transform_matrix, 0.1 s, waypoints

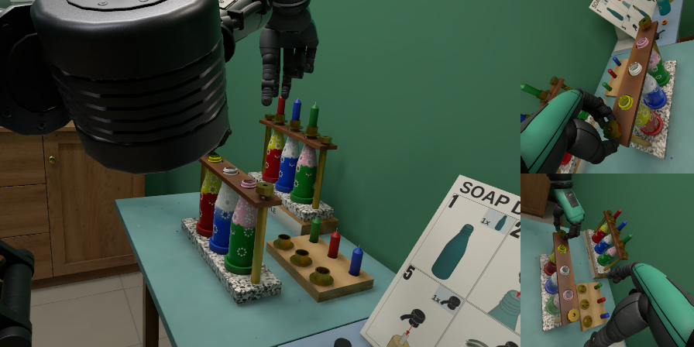R 494 -132 362, 0 -1 -100, 63 78 -1, 96, tips 15 -12 123, 24 105 124, 6 106 125, -10 40 66, -21 39 59. L 489 141 212, 2 -1 -100, -71 71 -2, 21, tips 15 -29 124, 25 -66 125, 6 -64 124, -10 -43 56, -22 -42 51. Base. Camera 184 -679 435, 46 83 -31, 89 -45 9
right matrix: -0.779 0.626 0.000 0.494 0.626 0.779 -0.010 -0.132 -0.006 -0.008 -1.000 0.362; gripper: 0.096; thumb: 0.015 -0.012 0.123; index: 0.024 0.105 0.124; middle: 0.006 0.106 0.125; ring: -0.010 0.040 0.066; little: -0.021 0.039 0.059
left matrix: -0.706 -0.708 0.020 0.489 -0.708 0.706 -0.009 0.141 -0.008 -0.020 -1.000 0.212; gripper: 0.021; thumb: 0.015 -0.029 0.124; index: 0.025 -0.066 0.125; middle: 0.006 -0.064 0.124; ring: -0.010 -0.043 0.056; little: -0.022 -0.042 0.051
base: 0.000 0.000 0.000

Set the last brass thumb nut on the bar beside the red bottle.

right matrix: -0.779 0.627 -0.001 0.493 0.627 0.779 -0.009 -0.132 -0.005 -0.007 -1.000 0.359; thumb: 0.015 -0.009 0.124; index: 0.024 0.100 0.125; middle: 0.006 0.103 0.125; little: -0.022 0.038 0.060
left matrix: -0.706 -0.708 0.020 0.488 -0.708 0.706 -0.009 0.141 -0.008 -0.021 -1.000 0.212; gripper: 0.006; thumb: 0.016 -0.042 0.120; index: 0.023 -0.058 0.123; middle: 0.006 -0.059 0.122; little: -0.021 -0.040 0.052
